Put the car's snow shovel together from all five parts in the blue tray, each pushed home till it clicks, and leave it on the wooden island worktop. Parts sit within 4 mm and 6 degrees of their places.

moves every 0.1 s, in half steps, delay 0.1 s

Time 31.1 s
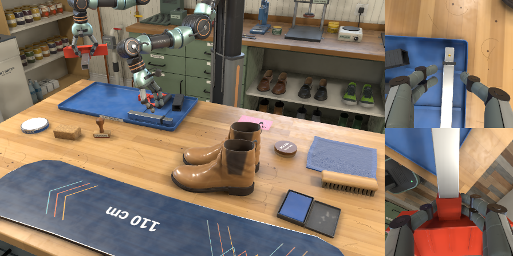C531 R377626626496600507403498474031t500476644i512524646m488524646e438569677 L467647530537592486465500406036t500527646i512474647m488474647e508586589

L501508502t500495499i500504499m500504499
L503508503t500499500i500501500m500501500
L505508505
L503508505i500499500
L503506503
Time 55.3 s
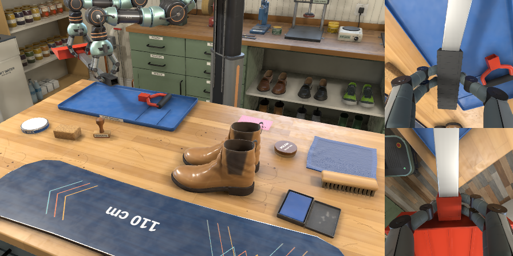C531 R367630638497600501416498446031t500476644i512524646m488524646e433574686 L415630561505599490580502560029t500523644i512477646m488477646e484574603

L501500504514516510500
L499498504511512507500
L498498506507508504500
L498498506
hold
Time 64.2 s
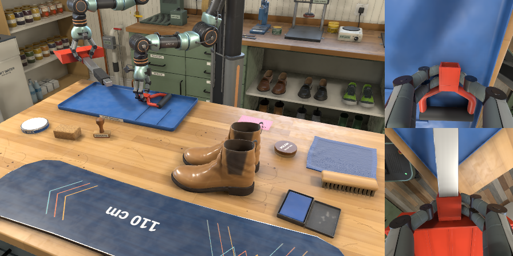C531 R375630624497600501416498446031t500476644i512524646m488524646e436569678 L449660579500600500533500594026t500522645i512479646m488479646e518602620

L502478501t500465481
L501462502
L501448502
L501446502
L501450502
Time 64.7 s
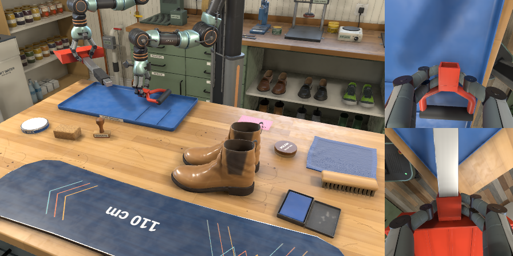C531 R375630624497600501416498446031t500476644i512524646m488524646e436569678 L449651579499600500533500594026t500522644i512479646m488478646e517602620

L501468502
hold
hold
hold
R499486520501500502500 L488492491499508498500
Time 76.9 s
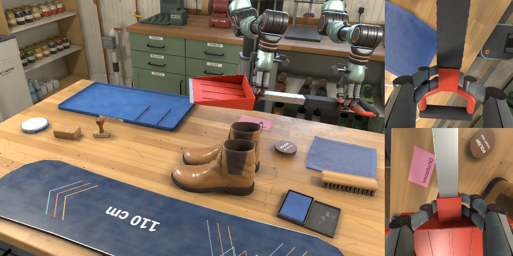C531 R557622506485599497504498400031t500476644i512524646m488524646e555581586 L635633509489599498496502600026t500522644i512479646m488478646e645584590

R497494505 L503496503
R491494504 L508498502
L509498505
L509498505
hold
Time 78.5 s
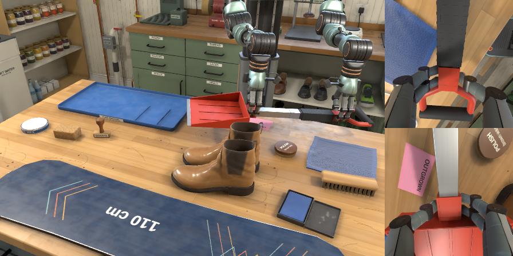C531 R554642507494600497503498400031t500476644i512524646m488524646e548585588 L634647509496600498497502600026t500522644i512478646m488478646e642584590

R493544504500500494500 L495528505500500494500
R493540504499500496500 L497526503499500496500
R495536503499500496500 L497526503499500496500
R495530503499500496500 L499522504499500496500
R495524503 L499520504
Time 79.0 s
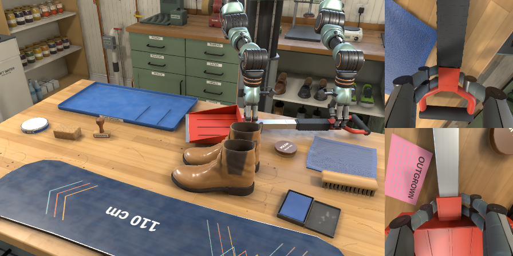C531 R553654507499600498503498400031t500476644i512525646m488524646e545585588 L632655509501600498497502600026t500522644i512478646m488478646e641582589

R497520505 L501518504
R499514504 L501516504
R499510504 L503512505
hold
R499496504
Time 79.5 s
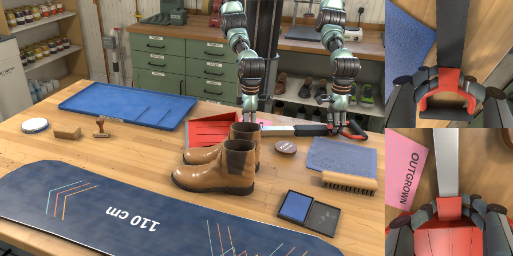C531 R552660507500600497503497400031t500476644i512524646m488524646e545585587 L632661509501600498497502600026t500522644i512478646m488478646e641581587

hold
L503496503501500498500
hold
hold
R501496504 L503498505
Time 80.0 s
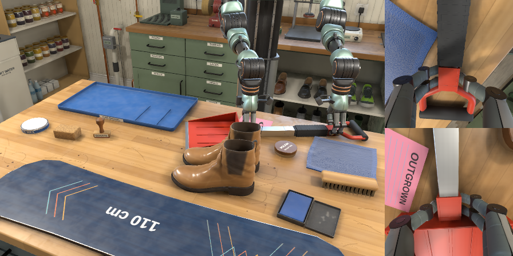C531 R552660507500600497503497400031t500476644i512525646m488524646e545585587 L632660509502600498497502600026t500522644i512478646m488478646e641580587

hold
hold
R499496504
R501494504
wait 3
Rt500533483i500472489m500473489 Lt500467483i500527489m500529488
R499498502t500517494i500486496m500486496 Lt500483494i500513496m500514496
Rt500499500i500500501m500500501 Lt500501500i500500501m500500501
Rt500498500i500502500m500502500 Lt500502500i500499500m500499500
R499498504t500498500i500503500m500503500 Lt500502500i500498500m500498500
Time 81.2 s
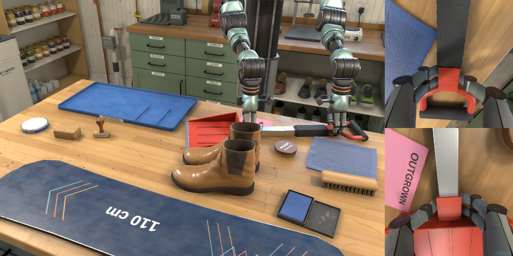C531 R552660507500600497503497400034t500474645i512526647m488525647e545584587 L632660509502600498497502600029t500524645i512477647m488477647e641580587

Rt500497500i500504500m500503500 Lt500503499i500497499m500496499
Rt500493501i500507500m500507500 Lt500507500i500493500m500492500
Rt500493501 Lt500508501m500493500
Ri500504500 Lt500505501
hold
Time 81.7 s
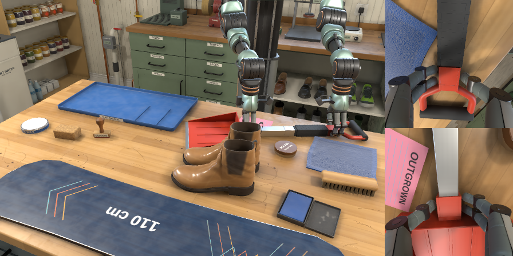C531 R552660507500600497503497400048t500467645i512533647m488532647e545584587 L632661509502600498497502600044t500531645i512471647m488470647e641580587

hold
R499482504 L499482504i500499500
R499460504 L499460504
R494436509 L504436509
R487420517 L509418519
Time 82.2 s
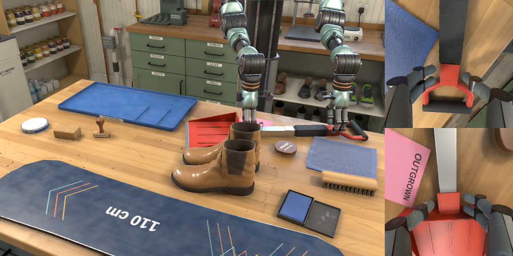C531 R552652508500600497503497400050t500466646i512533647m488533647e545587589 L632653509502600498497502600046t500532645i512469647m488469647e640583590

R478416529 L519416530
R471422540 L529422539
R468434541 L532432542
R472442536 L529442539
R478454529 L523454531
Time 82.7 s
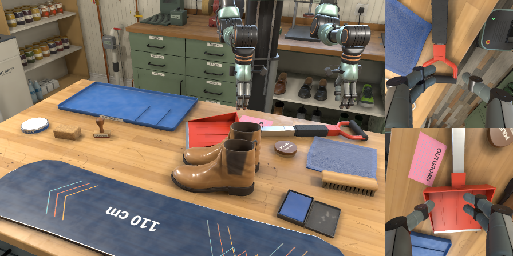C531 R544633517500600497503497400050t500466646i512533647m488533647e541593596 L639633519502600497497503600046t500532645i512469647m488469647e641591598

R482462522 L518464524
R488478515 L510476515
R496490507
hold
hold
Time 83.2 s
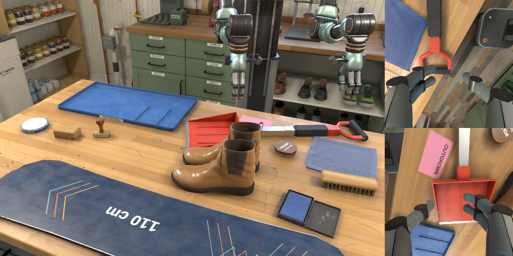C531 R542628520500600497503497400050t500466646i512533647m488533647e540593597 L642628522502600498497502600046t500532645i512469647m488469647e642592600

hold
hold
hold
hold
hold
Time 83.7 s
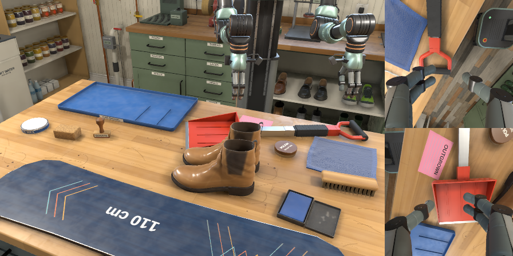C531 R542628520500600497503497400050t500466646i512533647m488533647e540593597 L642628522502600498497502600046t500532645i512469647m488469647e641592600

hold
hold
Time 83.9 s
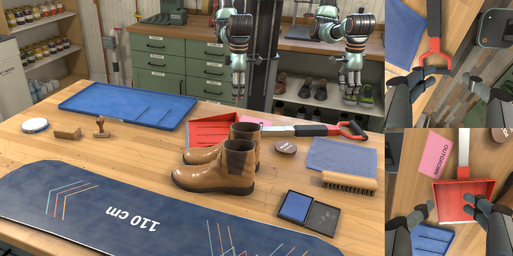C531 R542628520500600497503497400050t500466646i512533647m488533647e540593597 L642628522502600498497502600046t500532645i512469647m488469647e641592600

hold
hold
hold
L501498502
done
